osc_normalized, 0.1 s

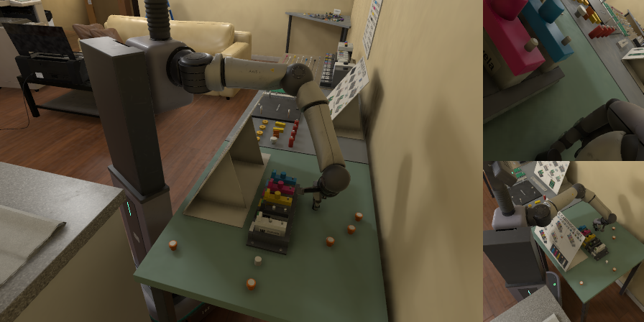R 234 -521 838, 0 0 -100, 76 65 0, 5, tips 12 25 105, 13 50 105, 6 36 57, -8 34 51. Base. Camera -425 -857 1465, 58 60 -56, 73 -69 2

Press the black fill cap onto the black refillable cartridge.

[0.000, 0.000, 0.000, 0.000, 0.000, 0.000, 1.00, 0.000, 0.000, 0.000, 0.000, 0.000, 0.000, 0.000, 0.000, 0.000, 0.000, 0.000, 0.000, 0.000, 0.000, 0.000]
